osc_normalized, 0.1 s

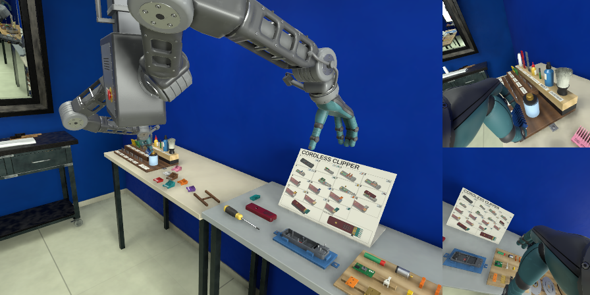R 392 -509 1341, 0 0 -100, 100 0 0, 96, tips 15 -12 123, 21 106 124, 4 106 125, -13 107 122. L 174 594 1026, 35 18 -92, 17 -98 -13, 27, tips 15 -18 124, 15 -77 125, 6 -44 63, -11 -42 56. Base. Camera -189 -983 1534, 46 84 -30, 88 -47 3

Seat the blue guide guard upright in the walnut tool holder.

[0.000, 0.000, 0.000, 0.000, 0.000, 0.000, -1.00, 0.000, 0.000, 0.000, 0.000, 0.000, 0.000, 0.000, 0.000, 0.000, 0.000, 0.000, 0.000, 0.000, 0.000, 0.000, 0.000, 0.000, 0.000, 0.75, 0.000, 0.000, 0.000, 0.000, 0.000, 0.000, 0.000, 0.000, 0.000, 0.000, 0.000, 0.000, -0.043, 0.164, -0.021]
